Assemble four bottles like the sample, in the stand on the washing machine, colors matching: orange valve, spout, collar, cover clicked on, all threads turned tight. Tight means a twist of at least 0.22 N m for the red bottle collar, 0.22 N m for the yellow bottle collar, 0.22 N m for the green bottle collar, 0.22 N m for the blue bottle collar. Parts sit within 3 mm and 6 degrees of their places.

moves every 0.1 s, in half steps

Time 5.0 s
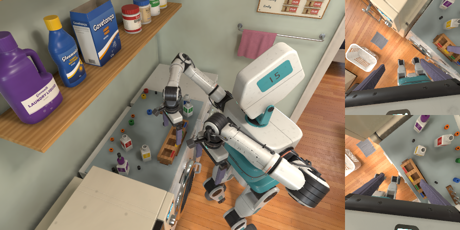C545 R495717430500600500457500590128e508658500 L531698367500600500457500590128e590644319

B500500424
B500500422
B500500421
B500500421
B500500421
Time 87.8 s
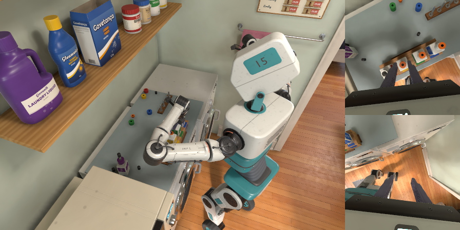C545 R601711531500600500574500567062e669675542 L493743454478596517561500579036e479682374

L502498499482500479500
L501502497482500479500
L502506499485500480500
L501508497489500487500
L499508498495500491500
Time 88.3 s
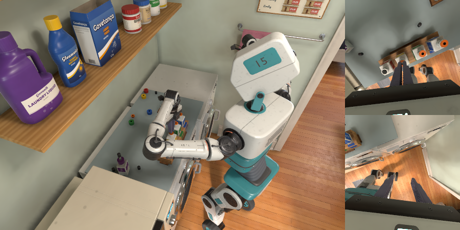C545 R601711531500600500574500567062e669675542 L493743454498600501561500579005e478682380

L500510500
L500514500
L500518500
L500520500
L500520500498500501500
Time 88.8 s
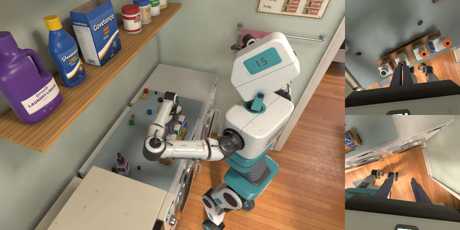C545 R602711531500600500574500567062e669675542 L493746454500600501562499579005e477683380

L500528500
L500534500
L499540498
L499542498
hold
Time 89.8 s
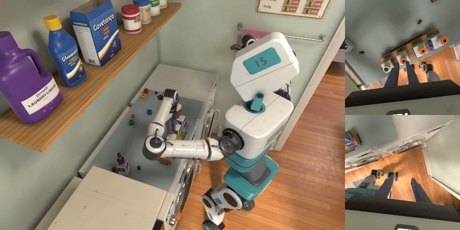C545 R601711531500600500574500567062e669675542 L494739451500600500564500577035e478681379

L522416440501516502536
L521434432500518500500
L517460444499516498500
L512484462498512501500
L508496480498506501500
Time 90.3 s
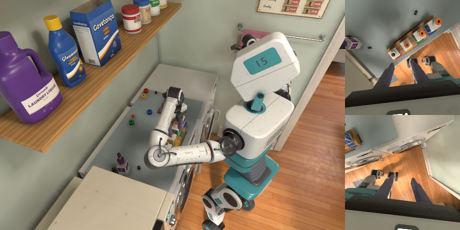C545 R601711531500600500574500567062e669675542 L499726437500600501573500568060e481680367

hold
hold
hold
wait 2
B500500503
B500500511
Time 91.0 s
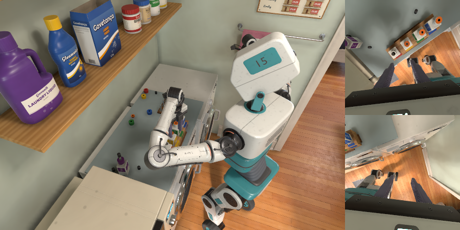C545 R601711531500600500574500567062e668675542 L499726436500600500574500568060e481681366

B500500522
B500500534
R498500499 B500500545
L499500498 B500500554
B500500561
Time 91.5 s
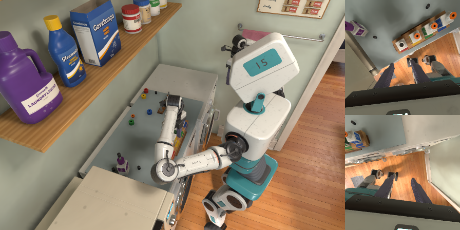C545 R585711529500600500563500577062e650675550 L498726421500600500563500578060e491681349

L500500498 B500500568
R498500500 B500500572
B500500575
B500500575
B500500574
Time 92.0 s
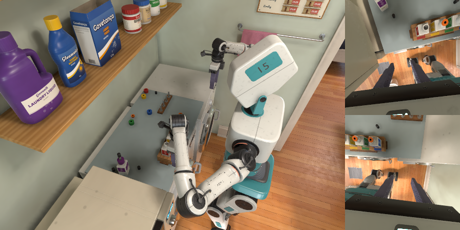C545 R556711520500600500539500592062e613675557 L503726391500600500539500592060e516681320

B500500571
B500500566
B500500559
R502500501 B500500551
B500500542
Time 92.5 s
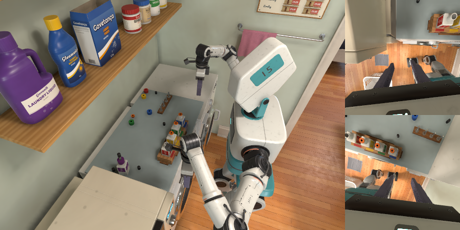C545 R534711505500600500516500599062e580675555 L514726367500600500515500599060e544681301

B500500531
L499500502 B500500520
R501500503
L499500502
hold
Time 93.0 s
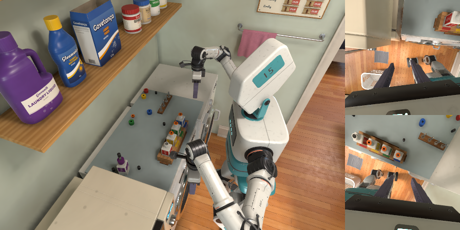C545 R529711500500600500509500600062e572675553 L518726361500600500509500600060e552681298

hold
hold
E494500
E473500
E441500
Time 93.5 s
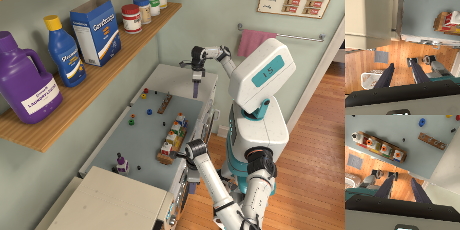C545 R530711500500600500509500600062e572675553 L518726361500600500509500600060e552681298

E408500
E384500
E373500
E378500
E399500
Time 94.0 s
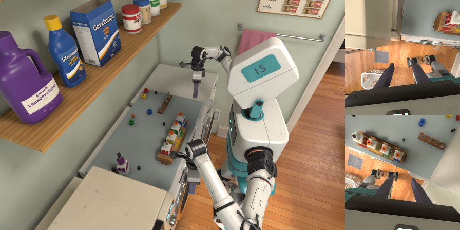C545 R530711500500600500509500600062e572675553 L518726361500600500509500600060e552681298

E432500
hold
hold
hold
hold
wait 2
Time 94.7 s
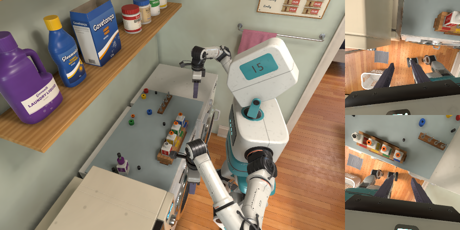C545 R530711500500600500509500600062e572675553 L518726361500600500509500600060e552681298

R497500504500502500472
R484506521500510500500
R466514541500520500500
R448530563500530500500
R436546578500538500500
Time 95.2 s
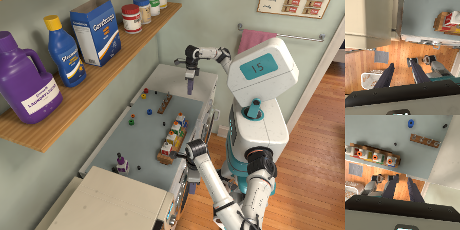C545 R521716511501600500528500596034e573678555 L518726361500600500509500600060e552681298

R433560581501540502500
R434566579501538502500
R436568578501538502500
R436572578501538502500e491514500
R435574576501536502500
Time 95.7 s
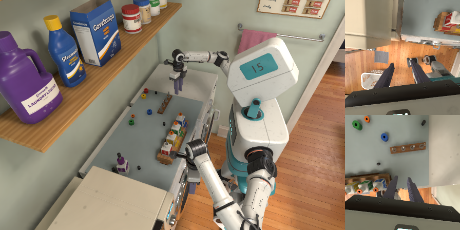C545 R503735533501600499560500580034e572685556 L518726361500600500509500600060e552681298

R436574573504536503500
R436576573504536503500
R437574573501536502500
R442570568501534502500
R447560561502530504500
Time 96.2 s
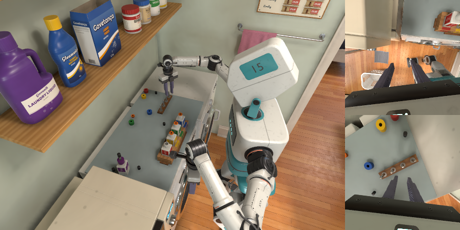C545 R487755553501600499583499555034e562690552 L518726361500600500509500600060e552681298

R460542546502522504500
R472524529502514504500
R484510512
R493502503501502502500
hold
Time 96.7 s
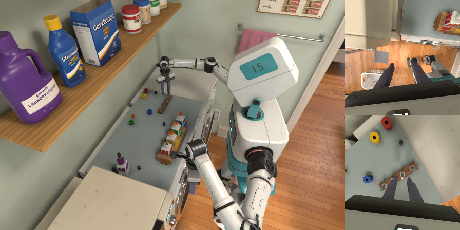C545 R482760559500600500588500547034e556692549 L518726361500600500509500600060e552681298

hold
R499522498
R499544498
R500554500
R500552500
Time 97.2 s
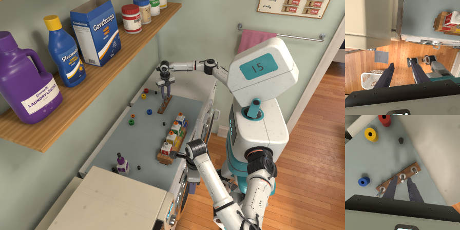C545 R482769559500600500588500547034e556695550 L518726361500600500509500600060e552681298

R500542500
R500528500
hold
R500502500
hold
R500500500502500499466
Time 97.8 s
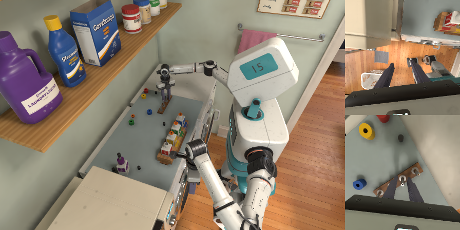C545 R482774559500600500588500547034e556698549 L518726361500600500509500600060e552681298

hold
hold
hold
hold
hold
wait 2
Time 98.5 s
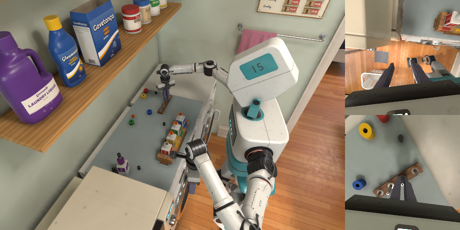C545 R482774559500600501588500547010e556698549 L518726361500600500509500600060e552681298

R501476497
R503448492500496500500
R512428470498486501500e518464509
R521422443500476500500e528464513
R531426423500470500500e527474514
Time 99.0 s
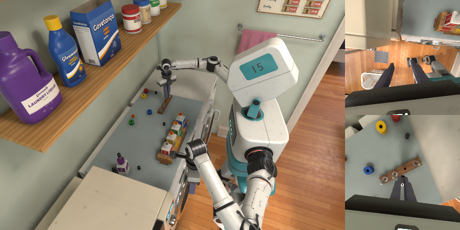C545 R485758550499600501581500559010e560692551 L518726361500600500509500600060e551681298

R536432409499464498500e522478509
R538436404499460498500e513480505
R539442401498460496500e506478499
R540446399498458496500
R541448396499458498500
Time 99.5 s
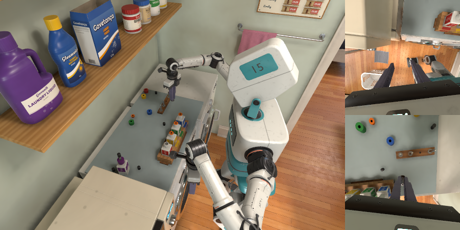C545 R496741523500600501553499585010e564686553 L518726361500600500509500600060e551681298

R540452394497458499500
R540456394497456499500
R536462400499458498500
R533472413499464498500
R524486435499474498500
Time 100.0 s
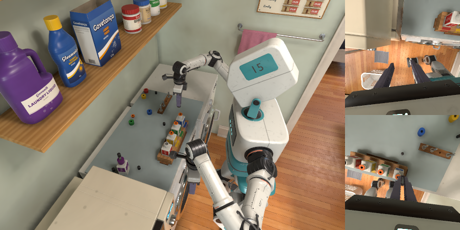C545 R506731496499600501519499598010e559680548 L518726361500600500509500600060e551681298

R516496459499484498500e488486488
R507500479497492499500
hold
hold
hold
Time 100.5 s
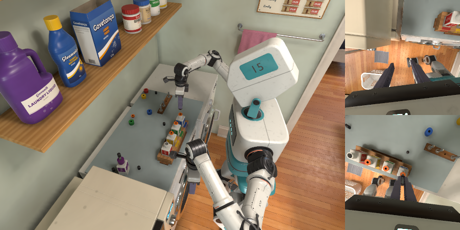C545 R507731492500600500513500599010e557679547 L518726361500600500509500600060e552681298

R501516502
R502530504
R501538502
R500538500
R502532499
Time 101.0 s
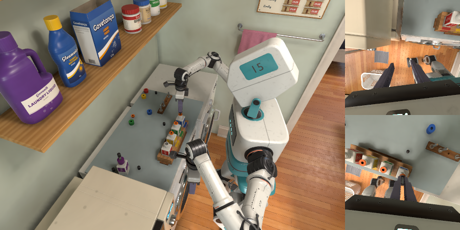C545 R507739493500600500514500599010e557682548 L518726361500600500509500600060e552681298

R500524500
R500520500
R500516500
R500510500
hold
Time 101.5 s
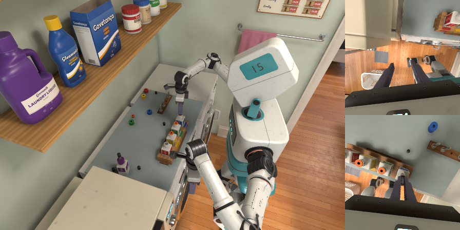C545 R507743493500600500514500599010e557684549 L518726361500600500509500600060e552681298

hold
R500502500500500500516
hold
hold
hold
R500486500
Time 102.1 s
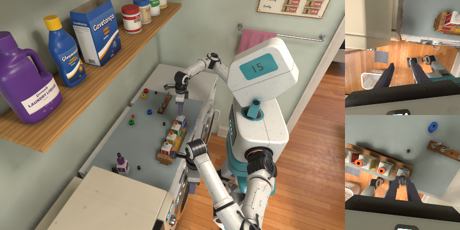C545 R507744493500600500514500599026e557684549 L518726361500600500509500600060e552681298

R500462500
R501444502500500500508
R499436503
R494448519500508500500e507474497
R487474546500520500500e517490507
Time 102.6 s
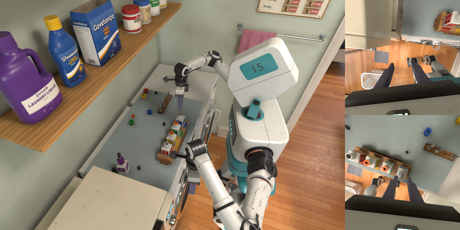C545 R507731494499600500514500599034e558679548 L518726361500600500509500600060e552681298

R481500576499532498500e524510517
R474520597500540500500e532522525
R471530605500544500500e531522523
R471536605502544499500
R471542605503544501500
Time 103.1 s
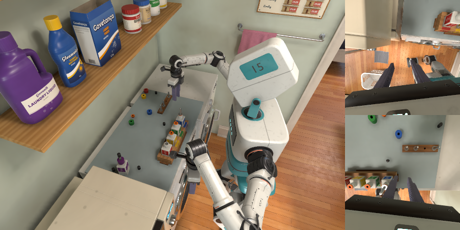C545 R500735520501600499551500586034e566684553 L518726361500600500509500600060e552681298

R471544605501544502500
R473546604501544502500
R472548603503544501500
R471548601503544501500
R470548599501542502500
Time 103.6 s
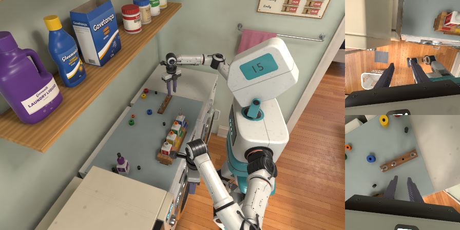C545 R493748549500600500582500557034e567689555 L518726361500600500509500600060e552681298

R473548595501540502500e478506491
R475544586503536501500
R477532567503528501500
R483524544501518502500
R490514525501510502500
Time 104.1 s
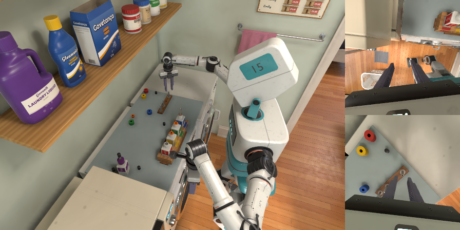C545 R487759570500600499595500530034e559692551 L518726361500600500509500600060e552681298

R495506509
hold
hold
hold
R500522500
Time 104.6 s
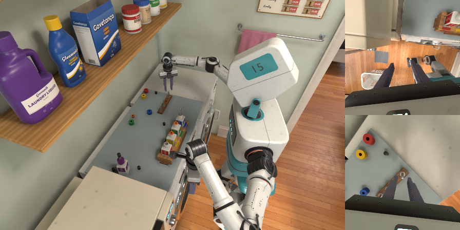C545 R487760571500600500596500528034e559692551 L518726361500600500509500600060e552681298

R500544500
R498554501
R498552501
R499542498
R500528500
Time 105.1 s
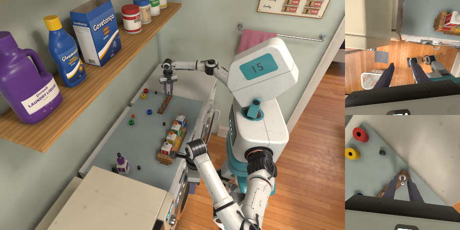C545 R486772571500600500596500528034e558697551 L518726361500600500509500600060e552681298

R500512500
R500502500
hold
R500500500502500499466
hold
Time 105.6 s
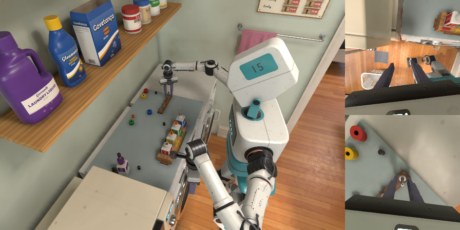C545 R486774571500600500596500528034e558698551 L518726361500600500509500600060e552681298

R500500500500500500500
hold
hold
hold
hold
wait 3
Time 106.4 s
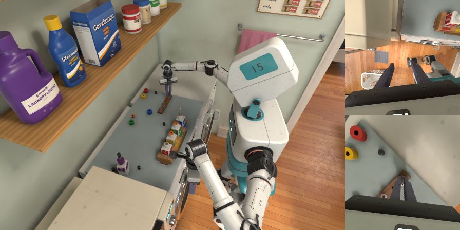C545 R486774571500600500596500528010e558698551 L518726361500600500509500600060e552681298

R501474497
R502446490500498500500
R504426462500486500500
R508418434500476500500
R513416416500470500500
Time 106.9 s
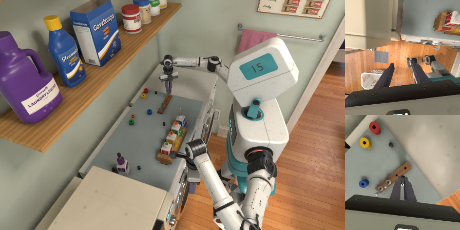C545 R487759564499600501593500538010e562692553 L518726361500600500509500600060e552681298

R515420404499466498500
R516426399499462498500
R514430396497460499500e497472495
R517436392497460499500e490466489
R517440387499460498500
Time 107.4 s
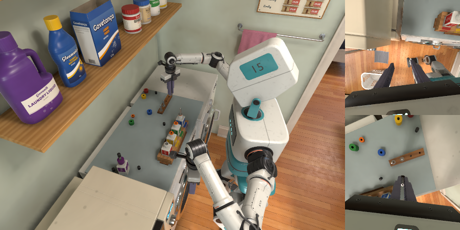C545 R492737533499600501571500571010e564685552 L518726361500600500509500600060e551681298

R517446387499460498500
R516450386499458498500
R516456381497456499500
R517466379497456499500
R518478378499456498500e458472460
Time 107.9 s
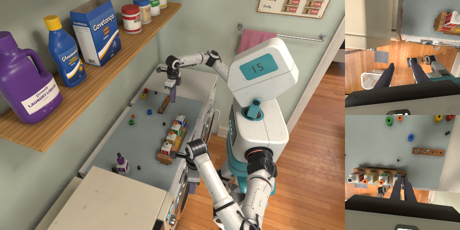C545 R496726503499600501540500592010e555678545 L518726361500600500509500600060e551681298

R518492380499456498500
R515510388497458499500
R513526403497464499500
R510530433500476500500
R505524460498486501500
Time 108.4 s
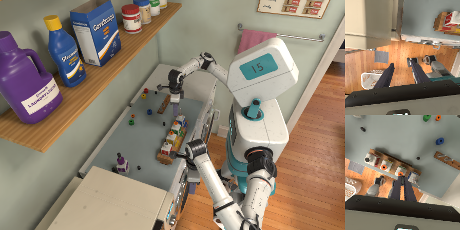C545 R500730475500600501505499600010e544675534 L518726361500600500509500600060e551681298

R503514483
R501504497500498500500
R500500500
R500500500500500500500
R500502500
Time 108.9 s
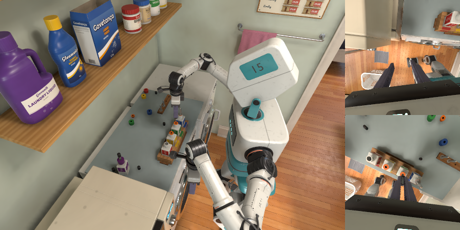C545 R500731473500600500503500600010e543676534 L518726361500600500509500600060e552681298

R501514502
R501528502
R501536502
R500538500e500510504
R500534500
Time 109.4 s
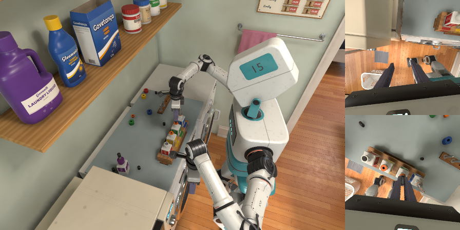C545 R500739473500600500503500600010e543679535 L518726361500600500509500600060e552681298

R500526500
R500520500
R500516500
R500510500
hold
hold
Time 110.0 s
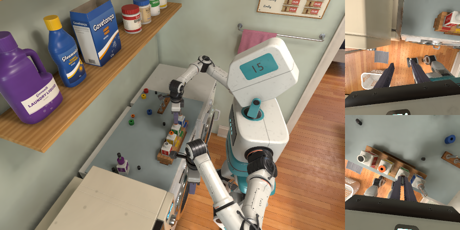C545 R500744473500600500503500600010e543681535 L518726361500600500509500600060e552681298

R500502500500500500516
hold
hold
hold
R500484500
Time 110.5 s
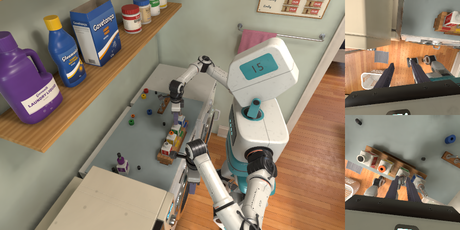C545 R500744473500600500503500600026e543681535 L518726361500600500509500600060e552681298

R500458500
R499440503500500500508
R496434506500502500500
R493452526500512500500
R481482558500524500500
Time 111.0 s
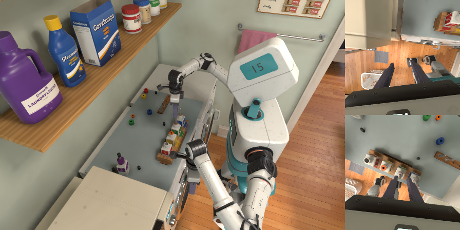C545 R499730478500600500509500600034e544676535 L518726361500600500509500600060e552680298

R471508587500536500500e533508535
R466528603500544500500e534516537
R464538609500546500500e531526536
R465546610500546500500e526526530
R465550610500544500500e523524524
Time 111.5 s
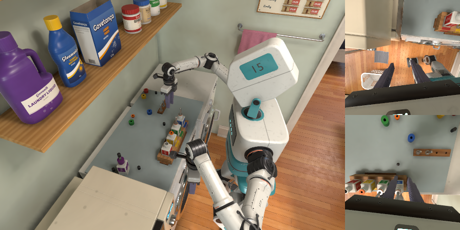C545 R490739507500600499549500587034e553682545 L518726361500600500509500600060e552681298

R466552608503544501500
R467552605503544501500
R466554603501544502500
R467554601501542502500
R469550593501538502500
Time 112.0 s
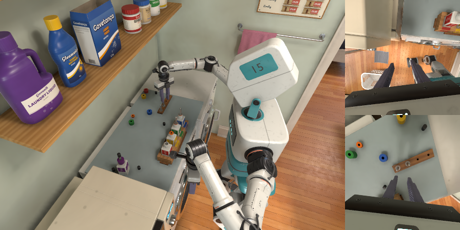C545 R481754536500600499580500559034e555689548 L518726361500600500509500600060e552681298

R475542572503530501500
R482530549503522501500
R488516526501512502500
R495504509
hold
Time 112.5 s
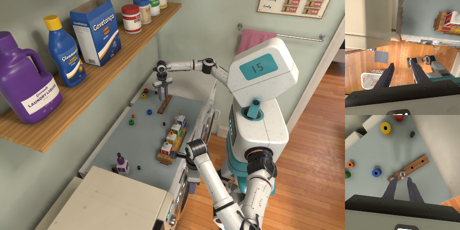C545 R477759546500600500588500547034e553692547 L518726361500600500509500600060e552681298

R500500500
hold
R500512500
R500532500
R498548501
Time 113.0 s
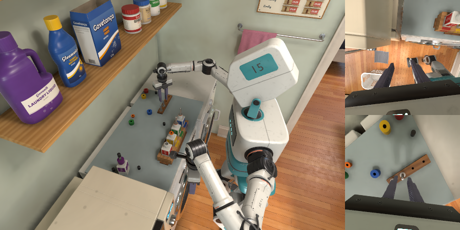C545 R477764546500600500588500548034e553693547 L518726361500600500509500600060e552681298

R498554501
R500548500
R500536500
R500520500e495502498
Re497498499
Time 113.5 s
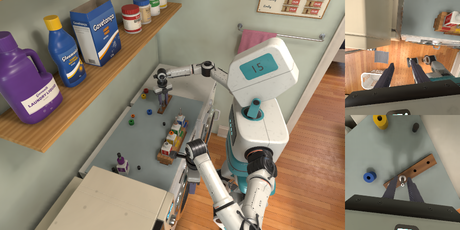C545 R477774546500600500588500548034e552697546 L518726361500600500509500600060e552681298

R500500500
hold
R500500500500502500466
hold
hold
